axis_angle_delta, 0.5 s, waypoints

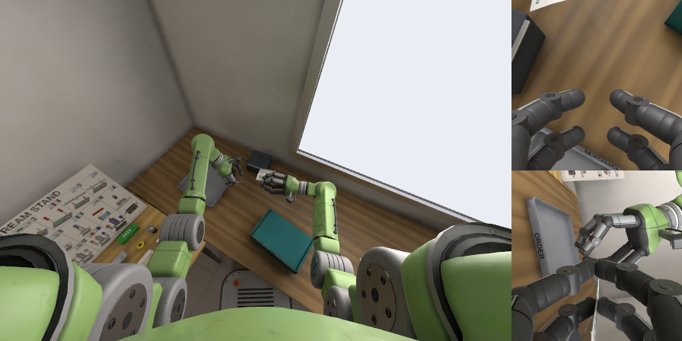R 501 -51 174, 28 95 -12, 23 6 97, 0, tips 19 -8 146, 18 5 146, -18 6 146, -18 -7 147. L 548 77 141, 0 -42 -91, -100 8 -4, 20, tips 19 18 147, 18 -18 146, -18 -18 147, -18 18 147. Base. Camera 105 -2 831, 57 -1 -82, -2 -100 0

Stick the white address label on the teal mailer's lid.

right position: 0.0 -0.1 0.0; thumb: 0.0 0.2 -0.1; index: 0.0 -0.3 -0.1; middle: 0.0 -0.4 -0.2; ring: 0.0 0.5 -0.2
left position: 0.0 -0.1 0.0; rotation: 0.57 0.82 0.01 0.1; gripper: 2.0; thumb: 0.0 0.0 0.0; index: 0.0 0.0 0.0; middle: 0.0 0.0 0.0; ring: 0.0 0.1 0.0
base: -4.5 3.0 -6.8
